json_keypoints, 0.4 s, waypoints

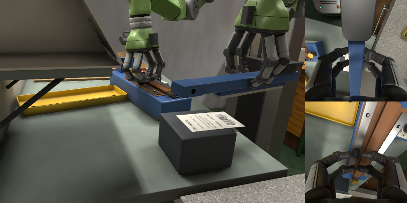R 550 100 76, -5 16 -99, -96 -29 0, 16, tips 19 -16 130, 18 15 130, -18 10 128, -18 -10 128. L 483 396 160, 0 0 -100, 1 100 0, 29, tips 18 22 146, 18 -23 146, -18 -23 146, -18 22 146. Base. Camera 926 731 292, -50 -79 -35, -85 52 5
{"right": {"points": [555.6, 80.3, 194.6, 566.7, 105.0, 76.3, 532.4, 94.6, 76.3], "thumb": [18.8, -16.5, 129.8], "index": [18.4, 15.4, 130.3], "middle": [-18.4, 10.0, 128.4], "ring": [-18.4, -10.3, 128.4]}, "left": {"points": [482.4, 395.9, 280.0, 482.7, 420.1, 159.9, 482.3, 371.2, 160.0], "thumb": [18.2, 22.3, 145.8], "index": [18.4, -22.5, 145.6], "middle": [-18.4, -22.6, 145.6], "ring": [-18.4, 22.2, 145.8]}, "base": [0.0, 0.0, 0.000]}

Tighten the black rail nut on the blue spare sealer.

{"right": {"points": [553.1, 79.8, 192.6, 574.5, 89.3, 74.4, 557.9, 102.7, 74.4], "thumb": [18.8, -13.9, 129.1], "index": [18.4, 9.2, 127.6], "middle": [-18.4, 9.8, 128.0], "ring": [-18.4, -10.2, 128.0]}, "left": {"points": [482.6, 395.9, 281.0, 482.9, 412.9, 161.0, 482.7, 378.6, 161.0], "thumb": [18.2, -10.8, 128.8], "index": [19.4, 23.5, 117.6], "middle": [-17.4, 23.4, 117.6], "ring": [-17.4, -23.7, 116.9]}, "base": [0.1, 0.0, 0.000]}
